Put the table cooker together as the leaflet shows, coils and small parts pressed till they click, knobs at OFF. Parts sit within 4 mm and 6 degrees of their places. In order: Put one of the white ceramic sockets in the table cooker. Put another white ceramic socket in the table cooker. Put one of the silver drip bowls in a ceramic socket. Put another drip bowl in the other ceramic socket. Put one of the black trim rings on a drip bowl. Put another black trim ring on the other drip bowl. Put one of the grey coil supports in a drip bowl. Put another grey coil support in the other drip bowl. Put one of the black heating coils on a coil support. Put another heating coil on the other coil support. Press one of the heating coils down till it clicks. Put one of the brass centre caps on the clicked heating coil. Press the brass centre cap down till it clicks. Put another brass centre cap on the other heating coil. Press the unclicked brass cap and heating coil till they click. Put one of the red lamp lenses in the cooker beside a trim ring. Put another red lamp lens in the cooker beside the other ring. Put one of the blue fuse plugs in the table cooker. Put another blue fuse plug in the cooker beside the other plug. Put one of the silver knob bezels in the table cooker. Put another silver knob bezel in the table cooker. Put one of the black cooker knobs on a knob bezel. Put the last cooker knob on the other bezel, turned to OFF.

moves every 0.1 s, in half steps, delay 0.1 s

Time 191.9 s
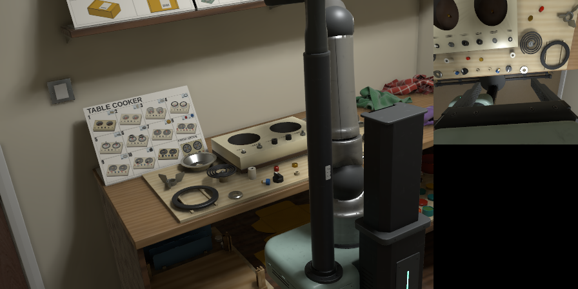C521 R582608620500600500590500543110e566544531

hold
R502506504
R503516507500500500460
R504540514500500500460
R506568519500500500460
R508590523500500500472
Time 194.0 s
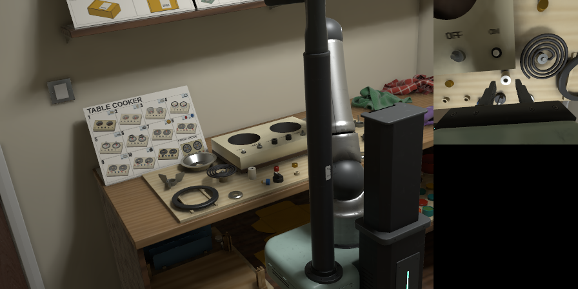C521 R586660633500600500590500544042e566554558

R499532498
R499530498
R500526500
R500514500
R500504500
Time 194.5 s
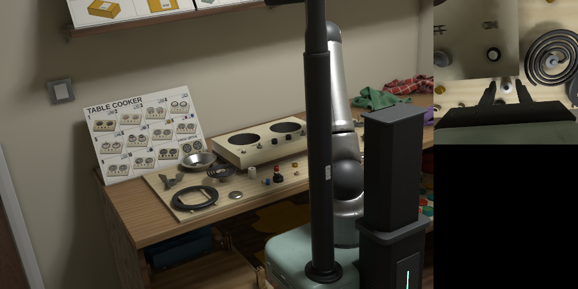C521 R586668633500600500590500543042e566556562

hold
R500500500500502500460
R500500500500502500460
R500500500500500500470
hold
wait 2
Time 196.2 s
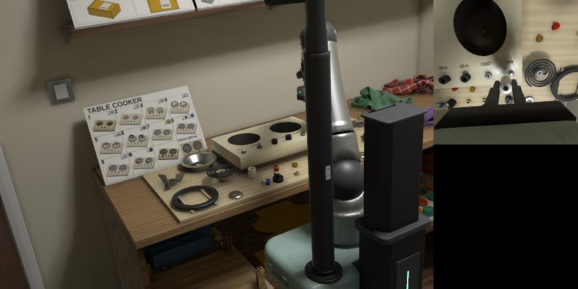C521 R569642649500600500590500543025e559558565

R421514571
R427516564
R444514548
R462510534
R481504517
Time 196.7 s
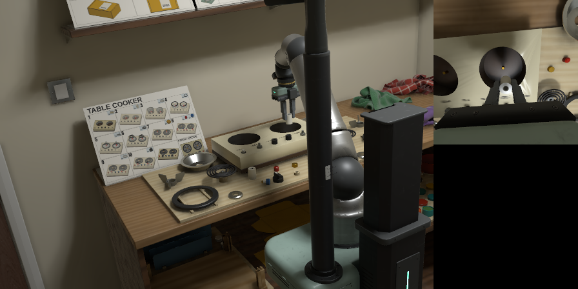C521 R551646666500600500590500543025e553569578

hold
hold
hold
hold
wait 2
R501516502
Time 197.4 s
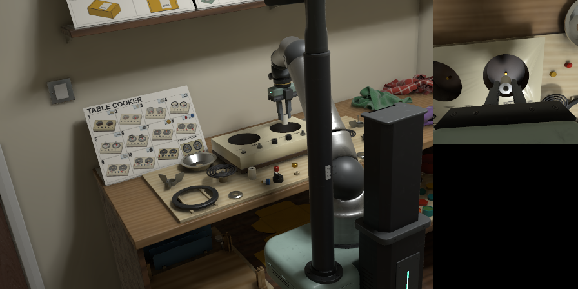C521 R549646667500600500590500543025e553570578

R501532502
R501544502
R502548499
R502544499
R500532500
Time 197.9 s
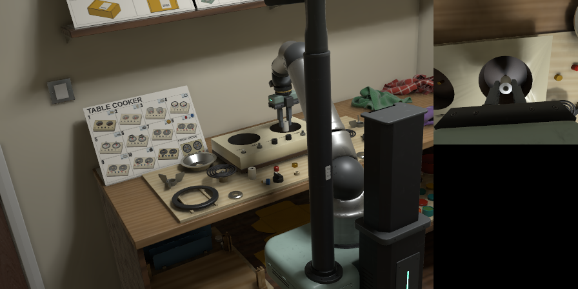C521 R550657667500600500590500543025e552572581

R500524500
R500522500
R500512500
hold
hold
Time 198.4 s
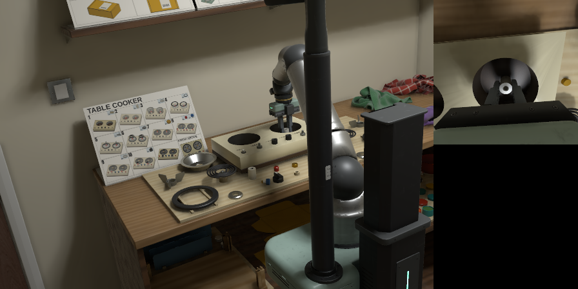C521 R550662667500600500590500543025e552573582

R500502500500500500513
R500500500
hold
hold
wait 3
R500484500
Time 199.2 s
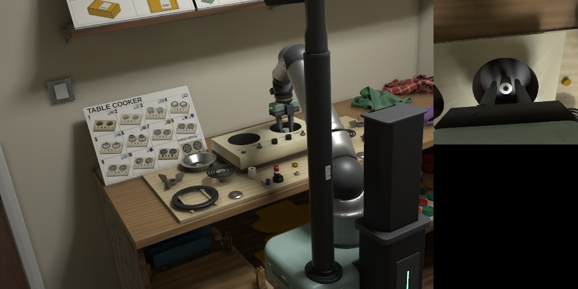C521 R550662667500600500590500543038e552573581

R498464496
R492450482
R480444463500500500504
R468454440
R458472422
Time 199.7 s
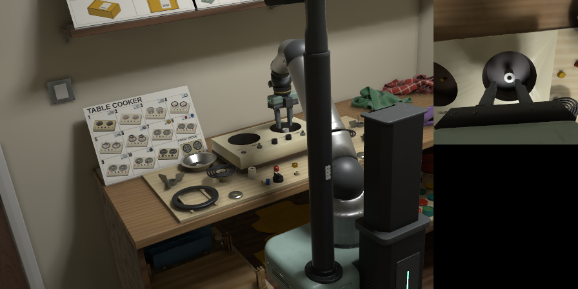C521 R546650661500600501590500543042e551565572

R455484415
R454492413
R452496414
R452498414
R454498413
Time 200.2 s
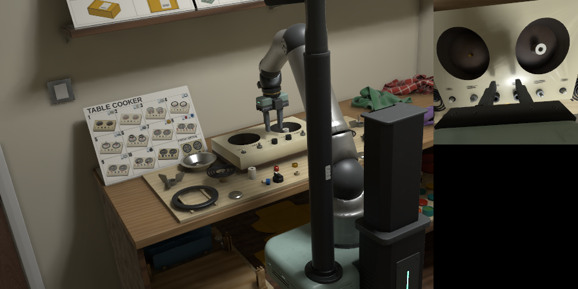C521 R535647640500600501590500543042e549555557

R454500413
R451500412
R451500412
R454504413
R456512417
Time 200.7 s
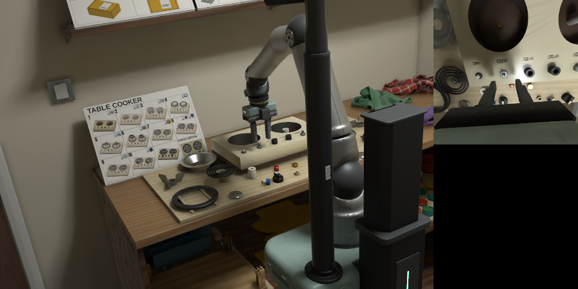C521 R521647616500600501590500543042e550548540

R460526426
R466538436
R479542461
R490536482
R498520494
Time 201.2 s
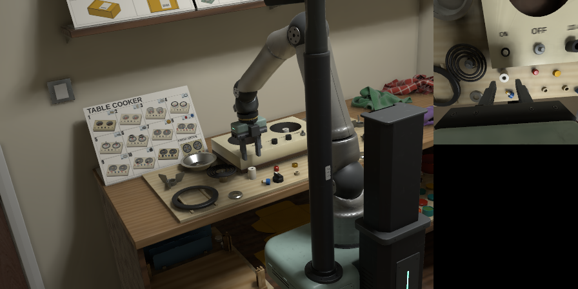C521 R511656597500600500590500543042e550546534

hold
R500500500
hold
hold
hold
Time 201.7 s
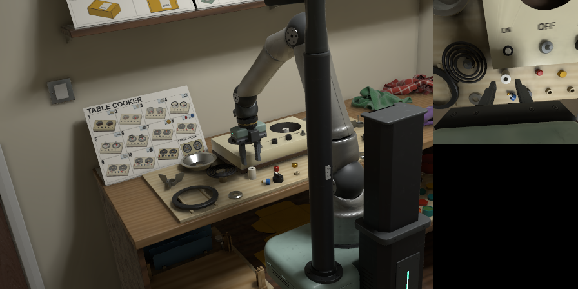C521 R510658597500600500590500543042e549546534

R501514502
R499528503
R499534503
R500534500
R500530500
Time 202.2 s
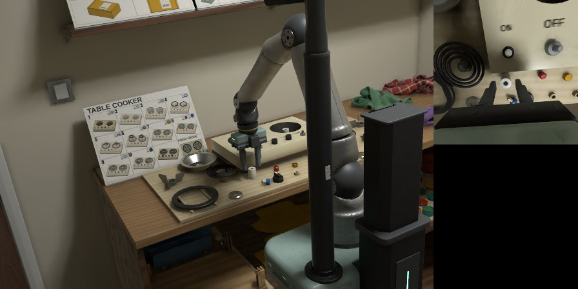C521 R510664597500600500590500543042e547548538

R500526500
R500516500
hold
hold
R500498500500500500460
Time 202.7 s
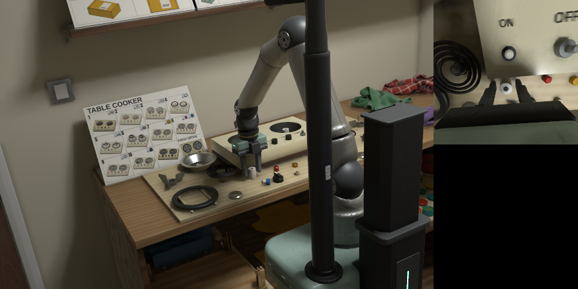C521 R510668597500600500590500543042e545549540

R500500500500500500460
R500500500500500500475
hold
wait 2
R500480500
R500458500
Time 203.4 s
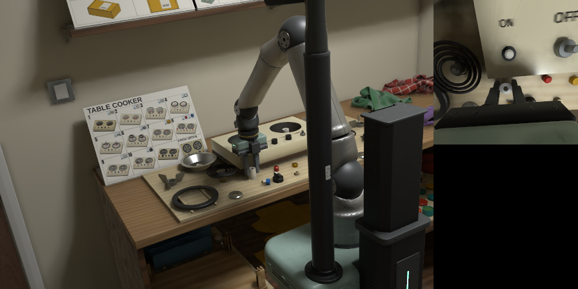C521 R510666597500600500590500543025e546548539

R500432504
R498414516
R498412540
R496426567
R493454590
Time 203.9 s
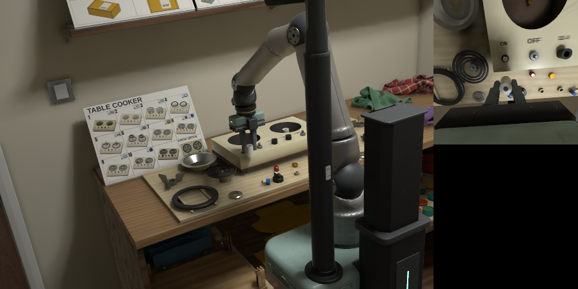C521 R510645606500600500590500543025e550546535

R492478603
R492498608
R494510607e459542576
R493516605
R492518597
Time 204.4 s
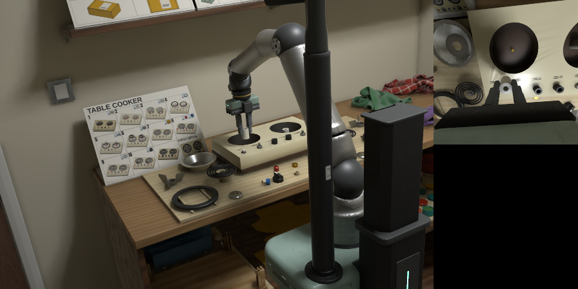C521 R508644635500600499590500543025e540557556

R496514576
R497510549
R498504525
hold
hold
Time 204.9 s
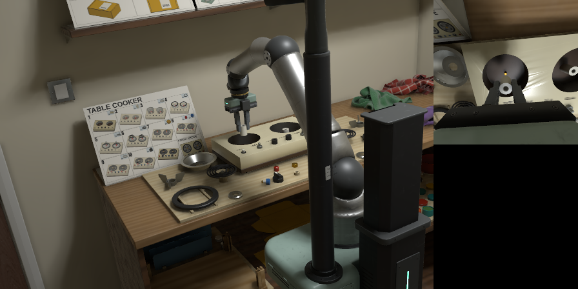C521 R508646647500600500590500543025e537563565

hold
hold
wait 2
R500516500
R500532500
R500546500
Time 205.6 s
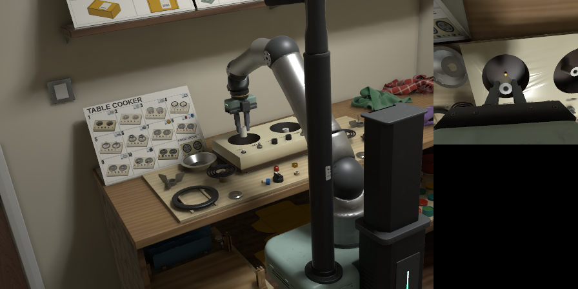C521 R507650647500600500590500543025e537564566

R500550500
R500542500
R500532500
R500524500
R500520500
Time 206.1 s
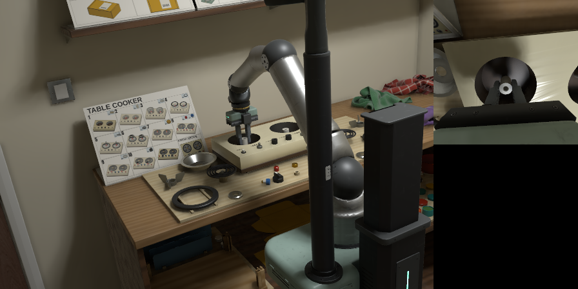C521 R507661647500600500590500543025e536567569

R500512500
hold
hold
R500502500500500500513
R500500500
hold
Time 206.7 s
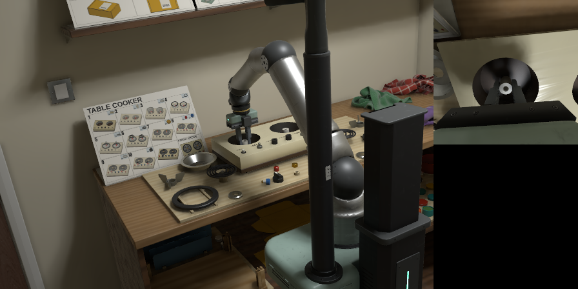C521 R507662647500600500590500543038e536567569

hold
hold
hold
R500482500
R497464499
R482448493
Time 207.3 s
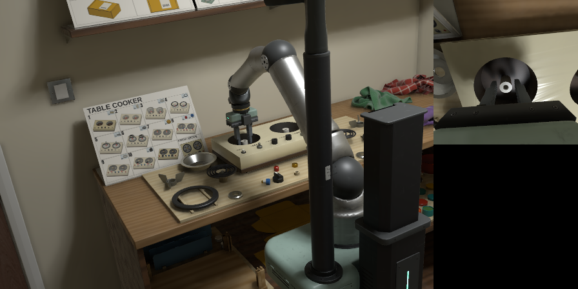C521 R507659647500600500590500543038e536567569

R460440489500500500524
R435452480
R415472475
R405490471
R405498471
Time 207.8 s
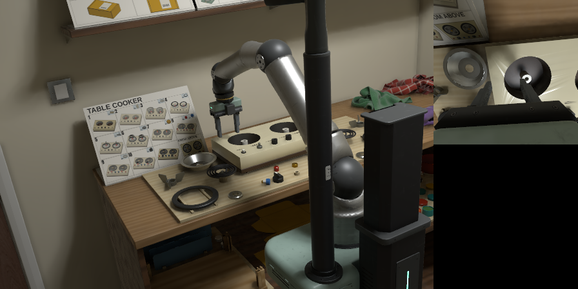C521 R488647641500600500590500543062e530566564

R405508471
R408518472
R420536476
R437548481
R462548488
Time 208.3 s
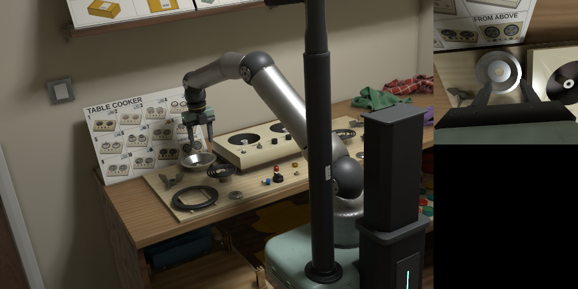C521 R465655635500600500590500543062e518574565

R485538496
R496522500
hold
hold
hold
hold
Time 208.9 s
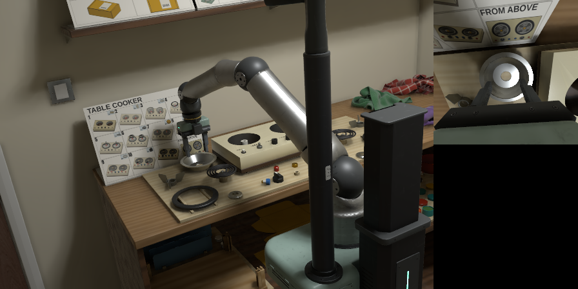C521 R463660634500600500590500543062e516576565

R502510499
R504522498
R502530499
R500530500
R500528500
